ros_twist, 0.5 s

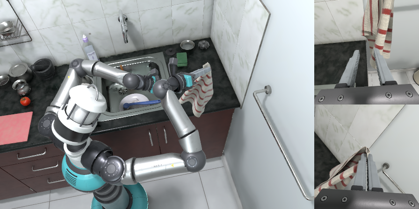R 520 -272 604, 93 -29 -25, -15 -87 46, 2. L 495 -148 437, 63 -63 -45, -71 -71 0, 34. Camera -148 -586 1394, 43 39 -81, 57 -81 -9

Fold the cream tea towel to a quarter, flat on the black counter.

right_twist: {linear: {x: 0.045, y: 0.058, z: 0.020}, angular: {x: 0.23, y: -0.30, z: -0.10}}
right_gripper: {position: 0.000}
left_twist: {linear: {x: 0.000, y: 0.000, z: 0.000}, angular: {x: 0.00, y: 0.00, z: 0.00}}
left_gripper: {position: 0.034}
